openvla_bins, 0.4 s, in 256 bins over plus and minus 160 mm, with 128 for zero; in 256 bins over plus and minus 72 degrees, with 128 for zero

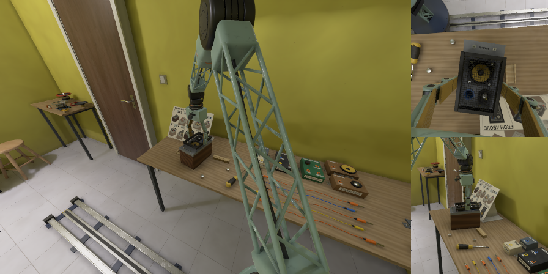R -57 14 1001, 0 84 54, -80 -32 51, 127. Base. Head -24 32. Camera 722, 0 -84 -54

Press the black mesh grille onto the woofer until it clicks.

128 133 131 128 128 128 168 128 128 128 128 128
